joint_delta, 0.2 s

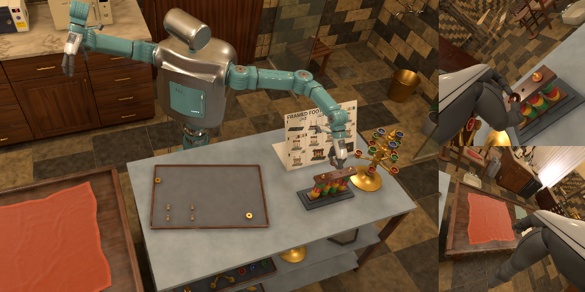R joints 122 58 -54 93 84 -115 31, 444 -363 1314, 0 0 -100, 100 0 0, 96, tips 15 -12 123, 21 106 124, 4 106 125. L joints 100 114 -88 75 89 -57 1, 258 778 1008, 0 -1 -100, -77 -64 0, 9, tips 17 -29 107, 18 -63 108, 6 -45 63. Torso joints 290. Base. Camera 1449 569 2281, -64 -18 -75, -35 94 7

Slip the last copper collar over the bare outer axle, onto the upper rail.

R502499500499500498500500 L480443512348473508536491t500494497i501508496m500500501
